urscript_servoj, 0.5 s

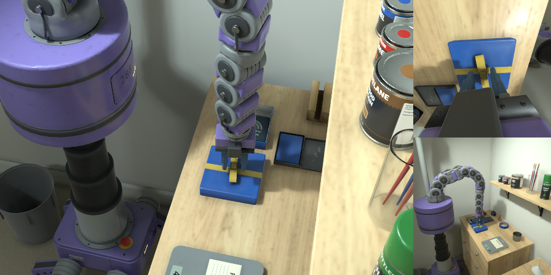R joints 4 24 3 27 22 -1 49, 447 -41 66, 0 0 -100, -99 -17 -1, 37. Torso joints 369. Camera 604 -936 1212, -16 63 -76, 97 25 0
servoj([0.0684, 0.4270, 0.0476, 0.4773, 0.3888, -0.0203, 0.8555])
rq_move(155)
set_torso([0.369])

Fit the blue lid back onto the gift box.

servoj([0.0424, 0.4487, 0.0774, 0.4658, 0.3693, -0.0276, 0.8409])
rq_move(175)
